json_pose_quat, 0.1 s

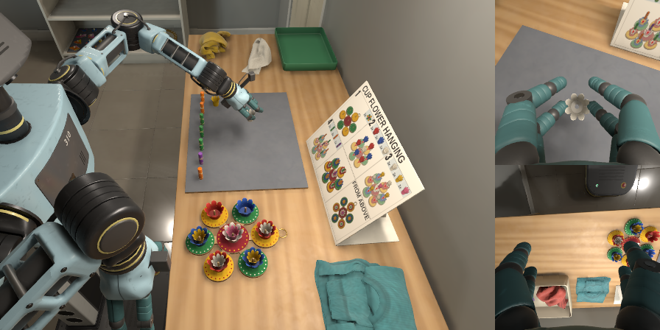R 352 -299 363, 0 0 -100, 0 100 0, 112, tips 19 -66 131, 19 66 131, -19 66 131, -19 -66 131. L 552 396 135, 59 26 -77, 40 -92 0, 26, tips 19 21 131, 19 -21 131, -19 -21 131, -19 21 131. Base. Camera 491 -485 881, 4 65 -76, 100 -2 3
{"right": {"position": [0.352, -0.299, 0.363], "rotation": [0.002, 0.000, -1.000, 0.000], "gripper": 0.112, "thumb": [0.019, -0.066, 0.131], "index": [0.019, 0.066, 0.131], "middle": [-0.019, 0.066, 0.131], "ring": [-0.019, -0.066, 0.131]}, "left": {"position": [0.552, 0.396, 0.135], "rotation": [0.071, -0.921, -0.189, -0.334], "gripper": 0.026, "thumb": [0.019, 0.021, 0.131], "index": [0.019, -0.021, 0.131], "middle": [-0.019, -0.021, 0.131], "ring": [-0.019, 0.021, 0.131]}, "base": [0.000, 0.000, 0.000]}

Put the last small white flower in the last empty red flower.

{"left": {"position": [0.528, 0.322, 0.136], "rotation": [0.074, -0.919, -0.197, -0.333], "middle": [-0.019, -0.018, 0.130], "ring": [-0.019, 0.018, 0.131]}}
